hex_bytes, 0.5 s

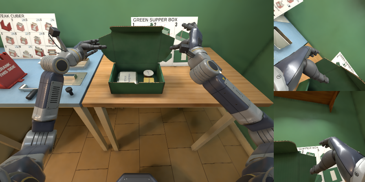R 196 179 539, -38 28 88, 48 -76 44, 96, tips 15 -8 124, 21 102 125, 4 102 125, -13 103 122, -28 102 104. L -186 219 555, 85 5 53, 53 -9 -84, 96, tips 15 8 124, 21 -103 125, 4 -102 125, -12 -102 122, -28 -100 105. Base. Head 0 45. Camera 1271, 0 71 71, 100 0 0

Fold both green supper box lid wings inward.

7A57A3876A009CFB76017800800800800800800800800800800800800800800800800800800800800800011800800800800800800800800800800800800800800800800800800800800
